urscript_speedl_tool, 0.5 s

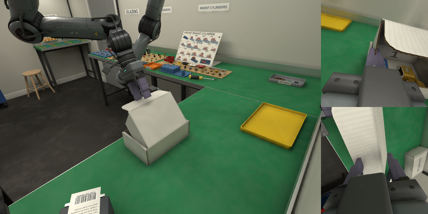R -87 289 587, 31 90 -32, 61 -44 -66, 60. L 5 381 666, 70 17 -70, -70 -3 -71, 2. Base. Camera 498, -3 50 86, 100 6 0

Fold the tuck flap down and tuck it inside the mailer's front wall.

speedl(in_tool([0.001, 0.001, 0.058, 0.04, -0.01, -0.01]), a=5) # right
rq_move(93) # right
speedl(in_tool([0.000, 0.000, 0.000, 0.00, 0.00, 0.00]), a=5) # left
rq_move(255) # left
set_base([0.000, 0.000, 0.000])
